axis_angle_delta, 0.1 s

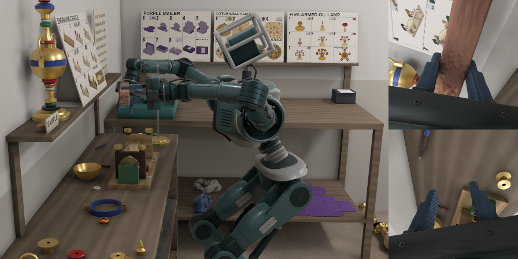R 486 -297 917, 26 26 -93, -95 -12 -30, 46. L 533 182 1081, 98 -18 -5, -5 0 -100, 36. Base. Camera 718 1944 1420, -23 -94 -25, -97 24 1

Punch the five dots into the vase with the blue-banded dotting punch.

right position: 1.8 -0.5 -2.7; rotation: 0.14 -0.21 -0.97 9.8
left position: 0.0 0.0 0.1; rotation: -0.70 -0.72 -0.04 0.2; gripper: 0.0
base: 0.0 0.0 0.0
